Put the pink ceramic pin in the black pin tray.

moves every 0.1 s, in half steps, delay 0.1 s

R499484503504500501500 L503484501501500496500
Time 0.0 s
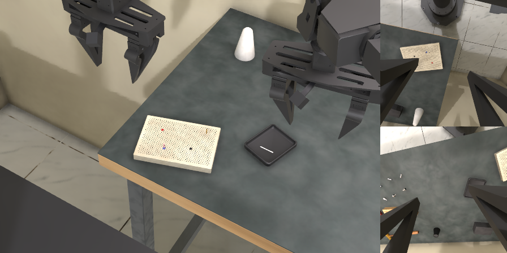C548 R544635371500600498414501550066 L475635400498600500414499551066

L508490499501502496500
L517498501502508493500
L532512500503516495500
L547530501503526495481
L557544500503534495500
L561554499503538495478
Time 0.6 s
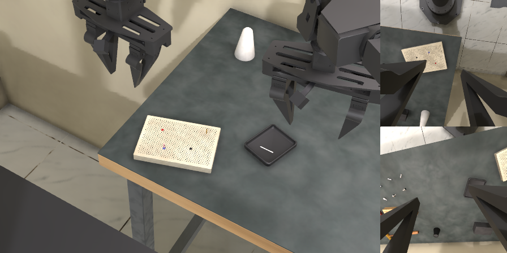C548 R544635371500600498414501550066 L479639400498600500419498559047

L561560499503540497500
L559566500503540497489
L556568498503540497500
L554568499503540497500
L544570498503536497500
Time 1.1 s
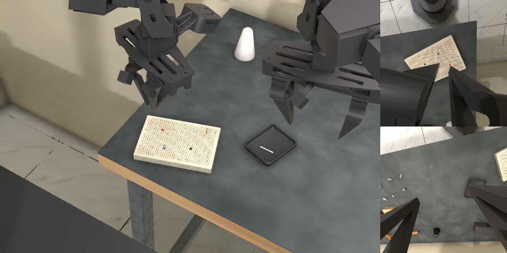C548 R544635371500600498414501550066 L489655400498600502439497579014

L528570497502528499500
L518560498501518497500
L512544498
L506526500
L504512499
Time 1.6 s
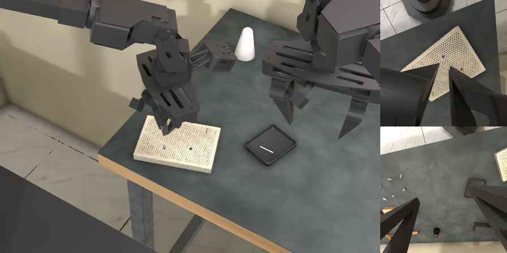C548 R544635371500600498414501550066 L493669400497600503452496588014

hold
hold
L504494499
L503502497
L503512497
L503522495
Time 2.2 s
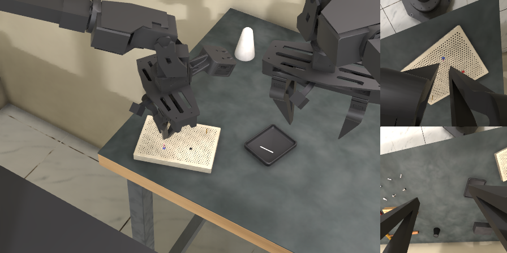C548 R544635371500600498414501550066 L493671400497600503452496588014

L503526495501500497500
L505524496
L505520496
hold
L504502499
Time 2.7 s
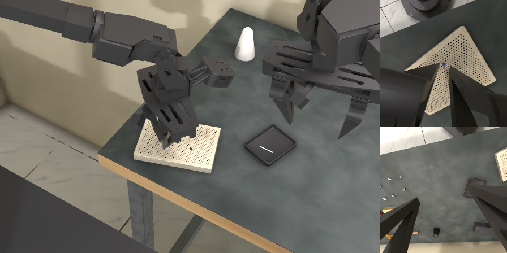C548 R544635371500600498414501550066 L493676399497600503452496588014

hold
hold
L504494499501500497497
hold
L504494499499500498497
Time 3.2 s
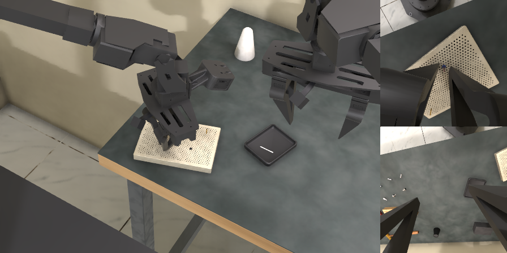C548 R544635371500600498414501550066 L493678399497600503452496588012

hold
L503494497499500498497
L504492499
hold
hold
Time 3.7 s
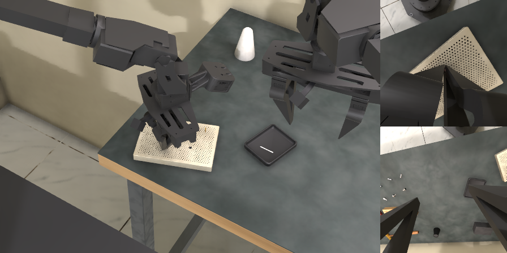C548 R544635371500600498414501550066 L493678398498600503452496588001

L508468506503500495500
L515444506501500491500
L515434506
L516424505
L516418505
L516416503
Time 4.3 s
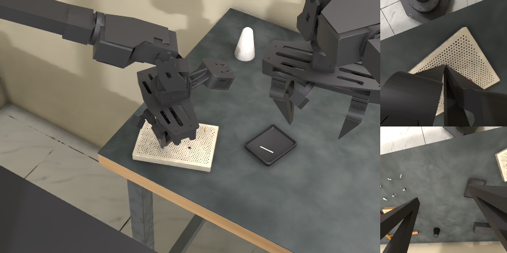C548 R544635371500600498414501550066 L492676398497600503452496588001

L514418504
L514424504
L514434504
hold
hold
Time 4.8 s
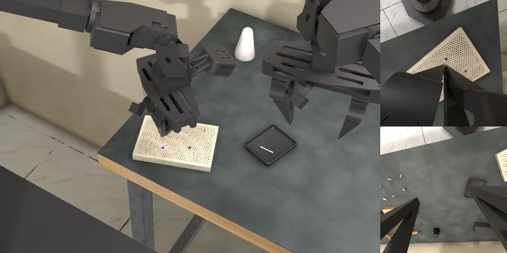C548 R544635371500600498414501550066 L492669399497600503452496588001

hold
L523466505502502487500
L533476506503504484500
L555474507507508477500
L573470510509512470500
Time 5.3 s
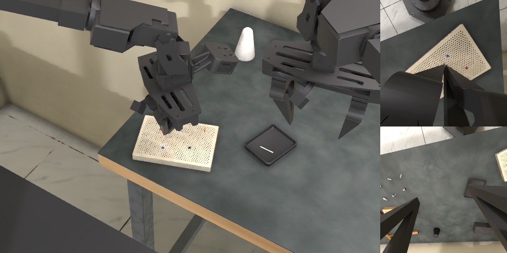C548 R544635371500600498414501550066 L494668399500600504453497588001

L586470512511514463500
L595470513512516458500
L599470514513516456500
L602472515513516456500
L602472515513516456500
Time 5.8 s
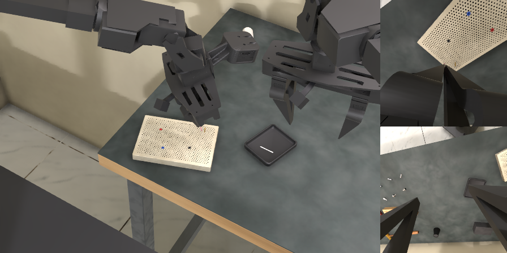C548 R544635371500600498414501550066 L510666402522597509461500592001

L602472517513516456500
L600474517513516456500
L600474517512516454500
L600480517512514454500
L599486518513514456500
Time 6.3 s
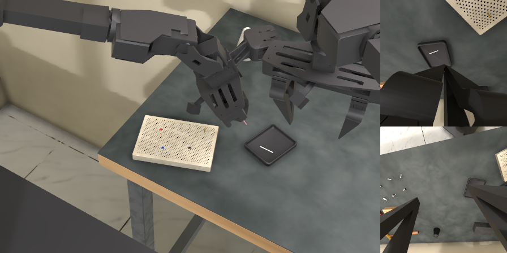C548 R544635371500600498414501550066 L528665404548587512472502596001

L588502517511512463500
L572516514507510470500
L546524512
L524524509501500489500
L513510506
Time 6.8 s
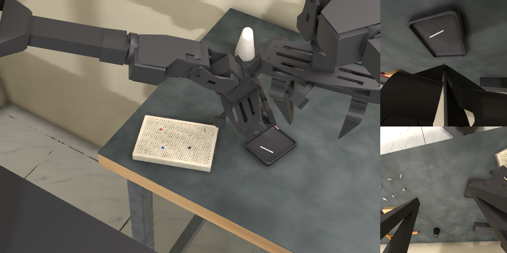C548 R544635371500600498414501550066 L540672406564576512480502598001

hold
hold
hold
L514478504502500493500
L518480503501500491500
L520484502
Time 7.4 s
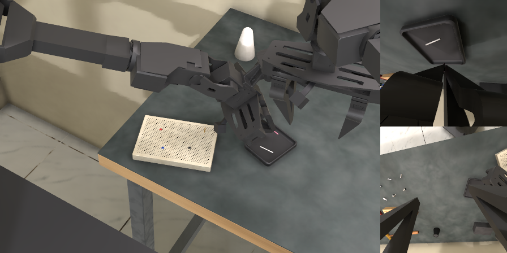C548 R544635371500600498414501550066 L541675406564576512479502598001

L518488503
L513486502
hold
L511476503
hold
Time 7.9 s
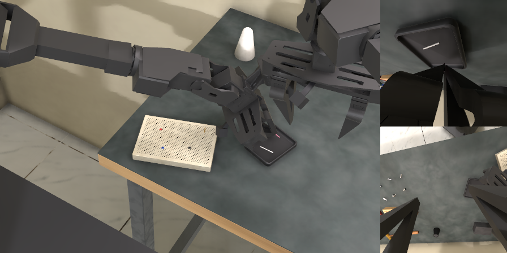C548 R544635371500600498414501550066 L542677406565575512479502598001

L509478503501500496511
hold
hold
hold
L511468503500500494500
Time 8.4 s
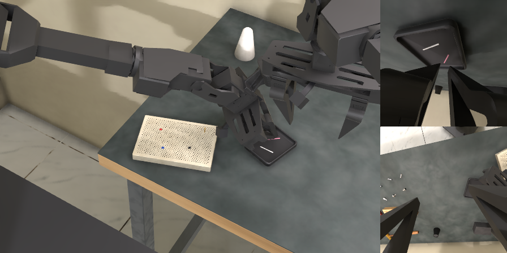C548 R544635371500600498414501550066 L542678406564575512479502598012

L516436503501500489500
L518398503502500487517
L504372501
L489346497502500487538
L468338494
L453352490503500489507
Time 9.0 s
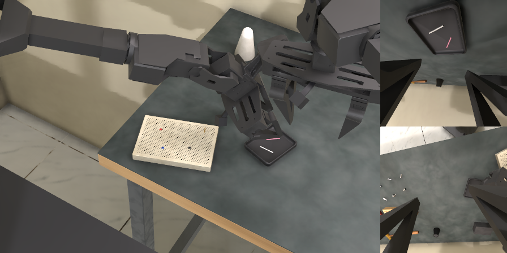C548 R544635371500600498414501550066 L540668406565575513479502598062

L455376490
L465396490
L480420492
hold
hold
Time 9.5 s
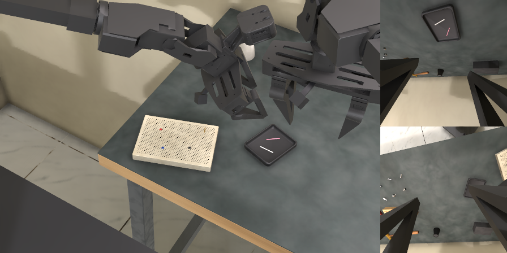C548 R544635371500600498414501550066 L532656405565574513479501598066

hold
hold
L508442497
hold
hold
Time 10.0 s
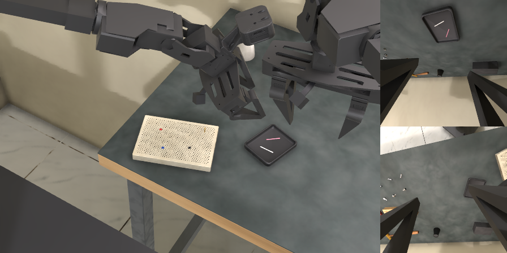C548 R544635371500600498414501550066 L531656405565575513479501598066

hold
hold
hold
hold
hold
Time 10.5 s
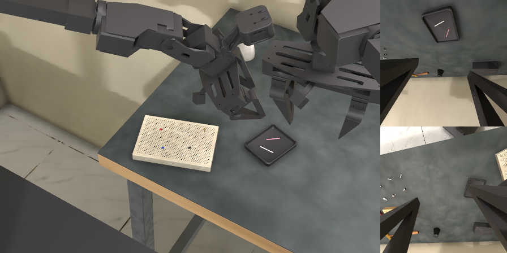C548 R544635371500600498414501550066 L531656405565575513479501598066

done
